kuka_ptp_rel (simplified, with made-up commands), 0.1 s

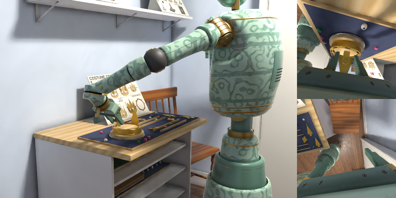R joints 49 86 -25 115 150 -140 83, 351 -447 370, 0 0 -100, 0 -100 0, 110. L joints 55 61 -74 51 161 -95 -90, 434 439 101, 0 -71 -71, 100 0 0, 43. Torso joints 370. Base. Camera -443 1532 438, 53 -83 -17, -84 -54 0

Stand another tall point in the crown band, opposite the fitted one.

R: PTP_REL {A1 -0.06, A2 0.09, A3 0.04, A4 0.05, A5 -0.04, A6 0.13, A7 -0.09}
L: PTP_REL {A1 -0.27, A2 0.30, A3 0.05, A4 0.93, A5 -1.07, A6 1.26, A7 -0.17}
L: GRIP(32.8)
